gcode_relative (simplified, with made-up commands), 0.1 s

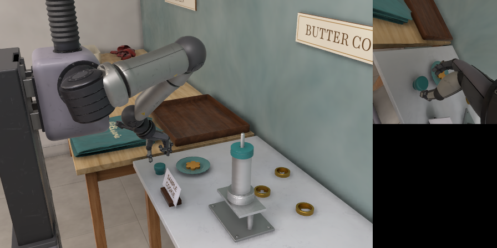R 297 129 867, 0 -1 -100, 93 37 -1, 55, tips 13 6 104, 20 73 105, 5 73 105, -8 34 56. Base. Camera -6 -982 1488, 31 86 -40, 93 -36 -3

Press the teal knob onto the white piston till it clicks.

G91 G1 X0.1 Y-0.1 Z-8.6 A0.0 B0.0 C0.0 S54.4
